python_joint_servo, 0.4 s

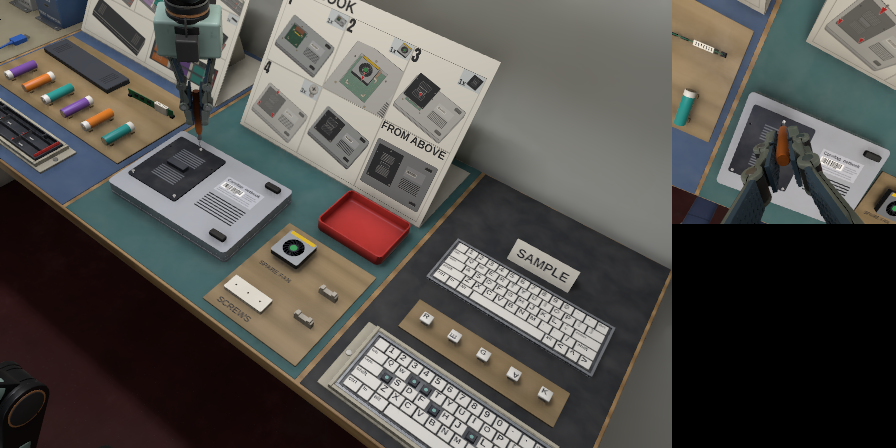R joints 13 42 24 91 -20 51 -23, 575 39 115, 0 1 -100, 66 -75 0, 11. Torso joints 370. Base. Camera 21 -596 739, 59 35 -73, 59 -80 9
arm.servo_j([0.224, 0.737, 0.420, 1.583, -0.349, 0.893, -0.404])
arm.gripper.move(0.011)
torso.move(0.370)
base.move(0.000, 0.000, 0.000)

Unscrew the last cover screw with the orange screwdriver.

arm.servo_j([0.061, 0.703, 0.201, 1.589, -0.181, 0.862, 0.451])
arm.gripper.move(0.006)
